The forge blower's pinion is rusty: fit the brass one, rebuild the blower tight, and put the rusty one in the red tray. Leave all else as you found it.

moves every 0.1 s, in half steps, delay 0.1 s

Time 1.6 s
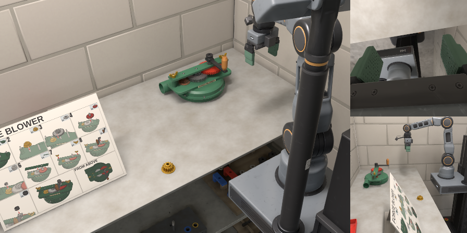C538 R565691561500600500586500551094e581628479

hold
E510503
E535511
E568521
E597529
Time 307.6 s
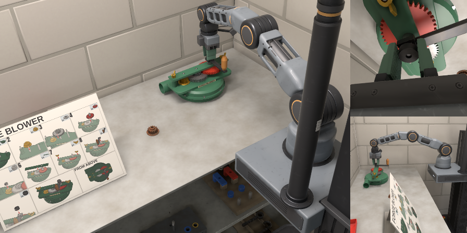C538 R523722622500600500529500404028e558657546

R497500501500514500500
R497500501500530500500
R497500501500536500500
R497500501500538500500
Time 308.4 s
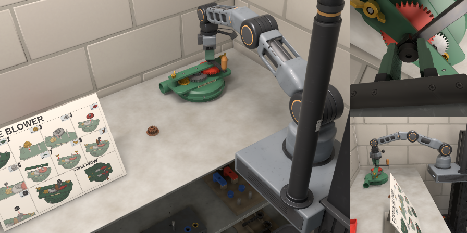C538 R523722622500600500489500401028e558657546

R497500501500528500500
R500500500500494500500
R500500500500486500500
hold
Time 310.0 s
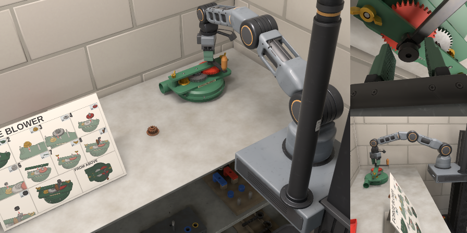C538 R523722622500600500483500401048e558657546

R500464496501500503508
R498458476503500511500
R495458453505502519500
R495458430506502529500
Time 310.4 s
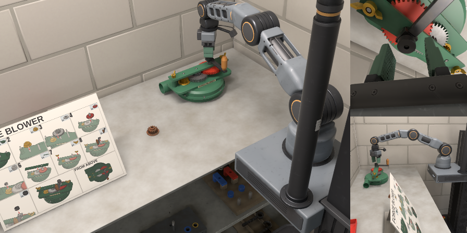C538 R523715618495600501483500402051e561644541

R493460414506502536500
R492462407506502541500
R491462406506502541500
R492464407506500541500
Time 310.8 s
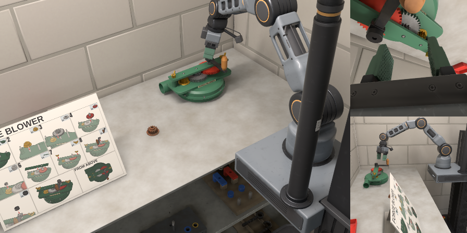C538 R521706600469595507481501402056e569623524

R492468412507500539500
R495474430505502531500
R496482451504502521500
R498492476500500512500
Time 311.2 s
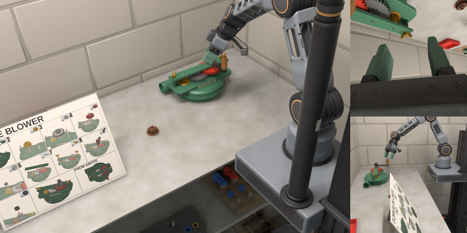C538 R520700583447584512479501402056e576614510

R498498492
hold
hold
hold
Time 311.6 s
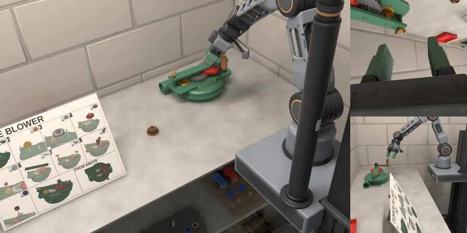C538 R519699581444582512479500402056e576614509

B495500494
B487500484
B477501472
R503498499502500501500 B469501461
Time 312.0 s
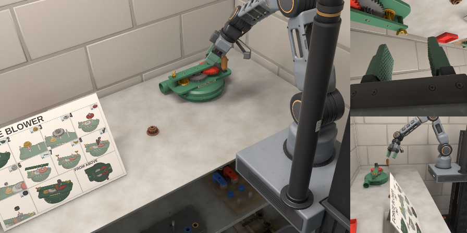C538 R525700581445582514476500403056e580614506

R504498500 B460502451
R503498499 B453502443
R503498499 B447503435
B442504428
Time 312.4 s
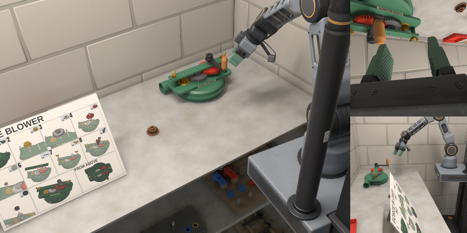C538 R551699575447582522462500408056e596614491

B439504423
B437505423
B436505422
R500500500 B437505423
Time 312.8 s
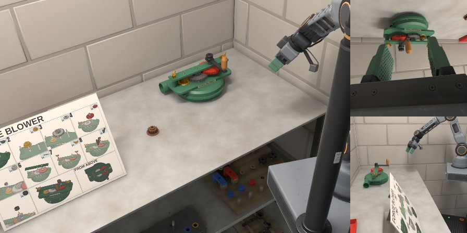C538 R589699558454582534441500419056e613614466

B439504427
B442504430
B448503436
B454503444
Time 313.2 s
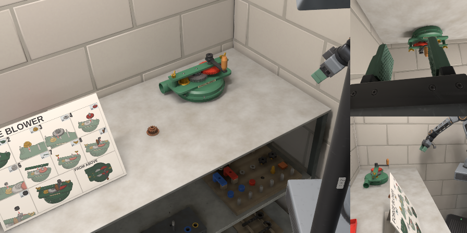C538 R619699534462582543425500434056e622614440

B462502453
R498500500 B470502464
R496502503 B479501475
B488501487
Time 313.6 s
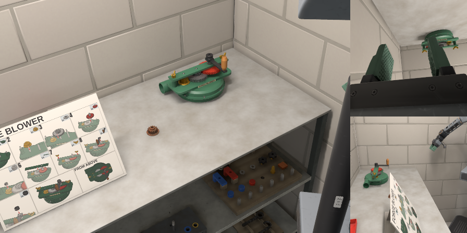C538 R635699517468582548417500445056e625613425

B496501497
B500501503
B501501510
B501501517
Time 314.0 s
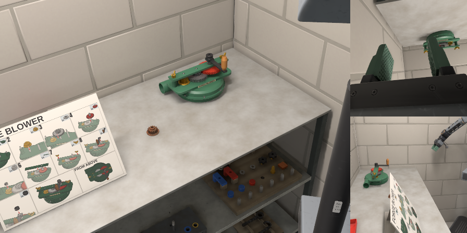C538 R634699516468582548417500445056e624614425

B500501525
R498500500 B500501531
B500501538
R498500500 B500501545
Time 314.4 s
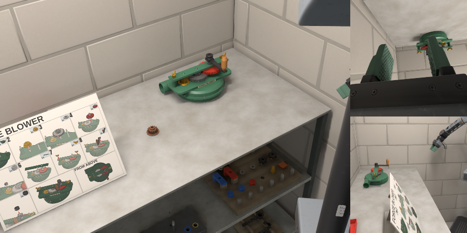C538 R623699517465582545421500438056e620613426

R498500500 B500501551
B500501556
B500501560
B500501565
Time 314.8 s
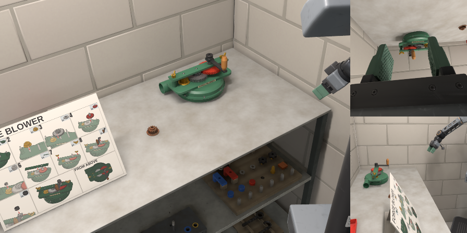C538 R601699518458582539432500427056e612613427

B499501570
R498500500 B499501574
B499501577
R500500500500498500500 B500501581
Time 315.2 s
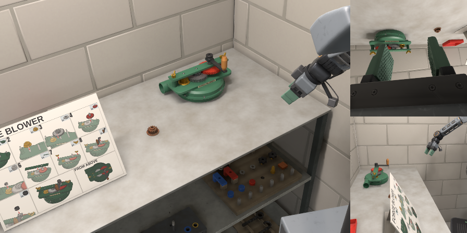C538 R572699513451582530449500414056e602613426

R500500500 B499501583
B499501585
B499501586
B499501587
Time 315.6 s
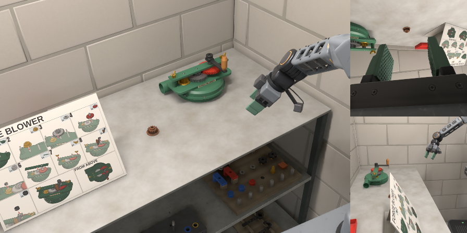C538 R541699500445582516472500404056e591614423

B499501587
B499501587
B499501586
B499501584
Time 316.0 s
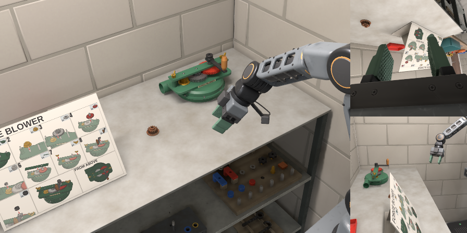C538 R513699478443582502498500400056e580614417

B499501582
B499501579
B499501577
B499502574
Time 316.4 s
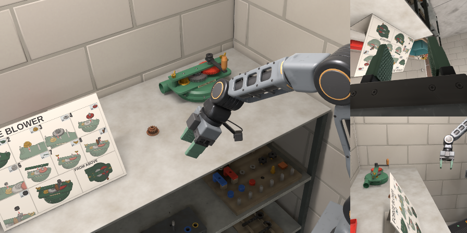C538 R492699452444582488522500402056e572614409

B499502569
B499502564
B499502560
B499502555
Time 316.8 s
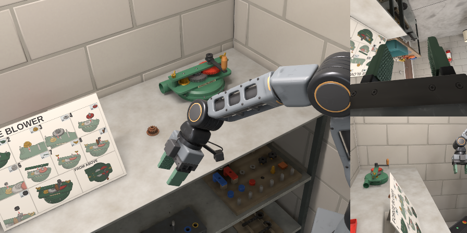C538 R480699427447582477541500409056e567614401

R501500502 B499502549
B499502543
B499502537
B500502531
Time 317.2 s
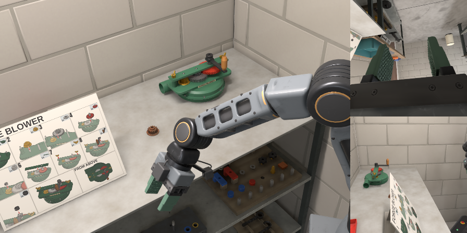C538 R475699409451582470553500415056e565614396

R501500502500502500500 B500502524
B500502516
B500502509
R500500502
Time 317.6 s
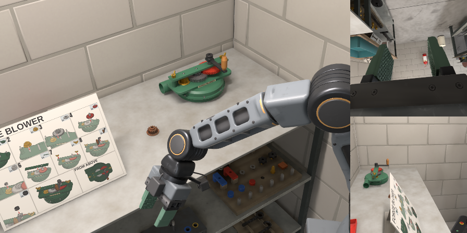C538 R473699400453582467558501419056e564613393

B505502494
B513502482
B523501464
R496502503 B532500445
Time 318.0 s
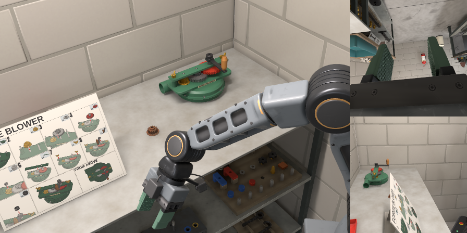C538 R470699401453582467558501418056e559613395

R499500504 B541498431
R499500504 B548497421
B554495415
B559494411
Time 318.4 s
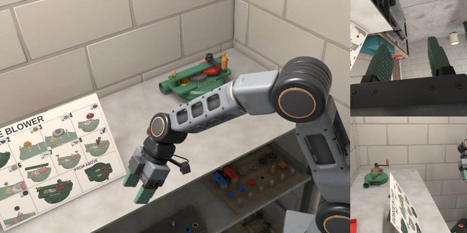C538 R457699428448582475544501410056e544613409

B563493409
B565493410
R501500502 B566493412
R501500502 B564493415
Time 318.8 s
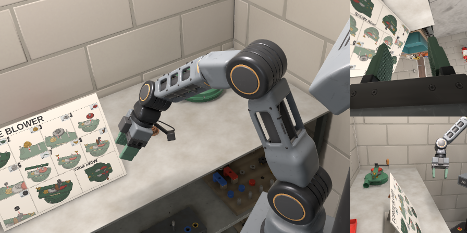C538 R448699471444582488521500402056e527614431

B561493420
B556493429
B551494438
B543495450
